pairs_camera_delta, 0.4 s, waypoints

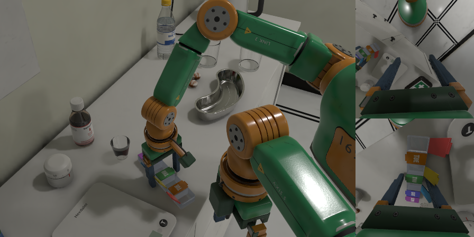R -32 136 872, 2 65 76, -80 46 -37, 60. L 83 186 553, -3 75 66, 32 63 -71, 80. Camera 699, 3 -75 -66

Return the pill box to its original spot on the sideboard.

R: position x=-1 y=+0 z=+0 rotation rx=+0.0 ry=+0.1 rz=-0.1 grip=-19 | L: position x=+0 y=+0 z=+0 rotation rx=-0.1 ry=+0.1 rz=-0.1
